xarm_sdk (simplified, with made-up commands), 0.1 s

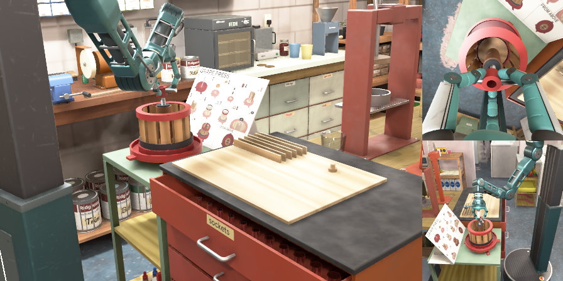R 512 210 159, 0 0 -100, -19 -98 0, 29, tips 0 -23 152, 18 10 152, -21 12 152. Base. Camera -541 -871 481, 73 61 -32, 63 -77 -4
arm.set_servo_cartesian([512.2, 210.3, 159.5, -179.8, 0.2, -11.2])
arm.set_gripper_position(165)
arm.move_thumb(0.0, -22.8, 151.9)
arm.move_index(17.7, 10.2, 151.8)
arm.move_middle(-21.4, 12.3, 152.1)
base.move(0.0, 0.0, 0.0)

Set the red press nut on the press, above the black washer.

arm.set_servo_cartesian([513.2, 209.4, 156.9, -179.6, 0.5, -11.3])
arm.set_gripper_position(79)
arm.move_thumb(0.0, -8.1, 145.8)
arm.move_index(2.5, 2.1, 144.4)
arm.move_middle(-2.3, 1.3, 142.1)
